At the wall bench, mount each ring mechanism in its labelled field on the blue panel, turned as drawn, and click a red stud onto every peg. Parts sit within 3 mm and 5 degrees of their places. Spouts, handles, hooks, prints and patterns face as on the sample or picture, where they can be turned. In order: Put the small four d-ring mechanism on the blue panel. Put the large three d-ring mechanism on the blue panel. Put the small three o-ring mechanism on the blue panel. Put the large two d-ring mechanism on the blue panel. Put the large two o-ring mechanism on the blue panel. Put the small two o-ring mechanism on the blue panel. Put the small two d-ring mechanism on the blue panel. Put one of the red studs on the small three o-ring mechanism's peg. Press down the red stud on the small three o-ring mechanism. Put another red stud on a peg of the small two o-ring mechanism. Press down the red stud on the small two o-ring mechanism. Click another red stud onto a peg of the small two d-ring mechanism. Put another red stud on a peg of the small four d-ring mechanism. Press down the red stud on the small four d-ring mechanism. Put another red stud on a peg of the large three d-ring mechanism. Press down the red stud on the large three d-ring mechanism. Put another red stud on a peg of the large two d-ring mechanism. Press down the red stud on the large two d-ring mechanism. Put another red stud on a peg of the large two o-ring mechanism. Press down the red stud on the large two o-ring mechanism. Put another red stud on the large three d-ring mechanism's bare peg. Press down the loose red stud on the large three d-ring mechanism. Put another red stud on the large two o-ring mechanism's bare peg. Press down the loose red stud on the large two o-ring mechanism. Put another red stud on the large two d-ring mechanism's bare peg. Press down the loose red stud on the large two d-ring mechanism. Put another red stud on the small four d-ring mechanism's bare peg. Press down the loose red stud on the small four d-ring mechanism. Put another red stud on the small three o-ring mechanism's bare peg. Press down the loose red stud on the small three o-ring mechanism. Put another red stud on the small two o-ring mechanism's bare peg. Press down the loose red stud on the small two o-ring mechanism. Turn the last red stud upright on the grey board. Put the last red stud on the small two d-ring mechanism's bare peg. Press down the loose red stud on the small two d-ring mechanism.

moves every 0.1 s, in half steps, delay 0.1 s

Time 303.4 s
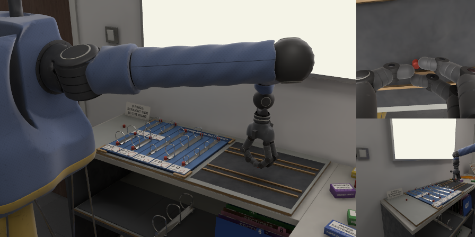C522 R571693612496600495573499432000t500486659i515514662m485502657e567567516

R400480538e505494535
R400480538e505492545
R399480536e505490545
R399480539e504490552
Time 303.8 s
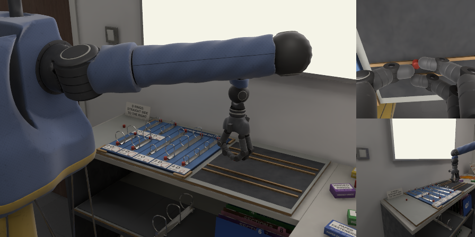C522 R549690621496600495573499432000t500486659i515514662m485502657e568565524

R400480538e502490561
R400480538e502490561
R399480536e499490568
R399482536e497490574
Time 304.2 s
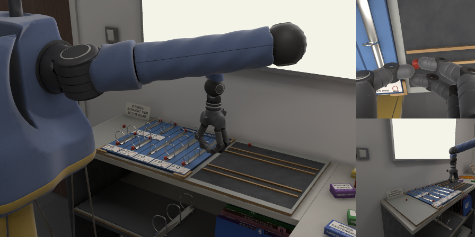C522 R528686629496600495573500432000t500486659i515514662m485502657e569562538

R400482538e495490576
R400482538t500508496i500486493e492492581
R400480538e489488581
R400480538
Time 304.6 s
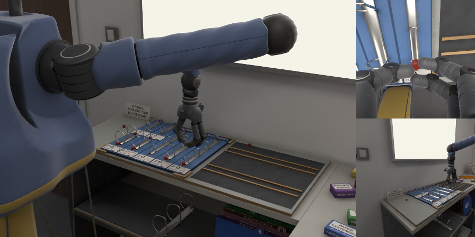C522 R506682637496600495573499432000t500486659i515513662m485502657e567558557

R397480538
R399482536
R400488538e470492594
R404500536e467498595
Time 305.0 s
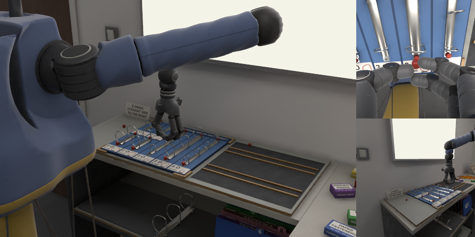C522 R484679646496600495573500432000t500486660i515513662m485502657e562556579

R416524530e472522585
R432546524e479540571
R456558516e484548549
R477560507e496548525
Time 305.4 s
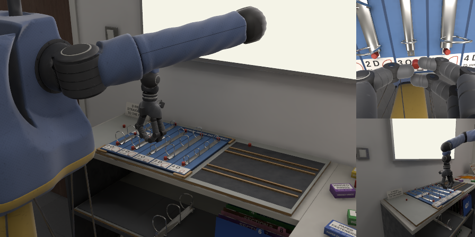C522 R468686652496600495573500432000t500486660i515513662m485502657e555559600

R489548501
R494530501i500486492
R496516499
hold
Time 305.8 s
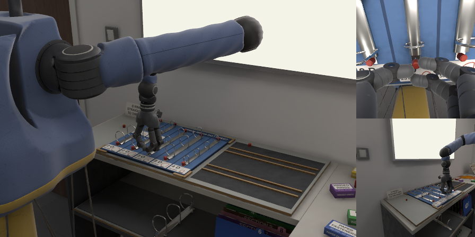C522 R466696653495600495573500432000t500486660i515513662m485502657e553567605

hold
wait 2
R500500500
R500502500
R497504500
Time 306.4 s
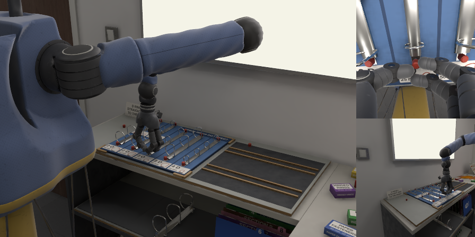C522 R466696653495600495573500432000t500486660i515513662m485502657e553567605

R497506500
R497508500
R497508500
hold
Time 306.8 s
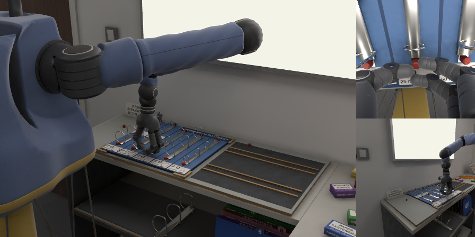C522 R466698653495600495573500432000t500486660i515513662m485502657e553569605

R497500497
R498498499
hold
R497498500
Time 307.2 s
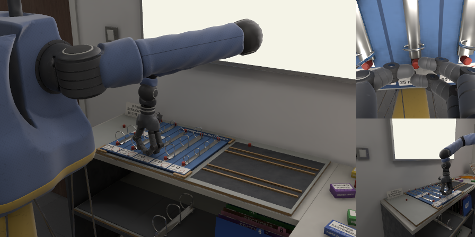C522 R466698653495600495573500432000t500486660i515513662m485502657e553569605

hold
hold
hold
Rt500505497i500491495
R498494499t500501499i500498499
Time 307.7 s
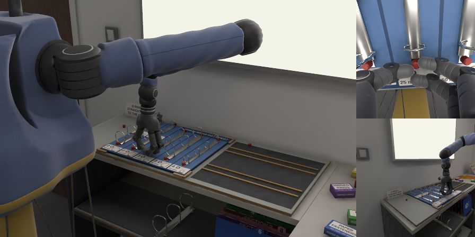C522 R466698653495600495573500432000t500486660i515513662m485502657e553569606

R498488499t500499500i500501500m500501500
R496484499t500497500i500503500m500503500
R487486503t500496500i500505500m500505500
R479490504t500493499i500507499m500512501
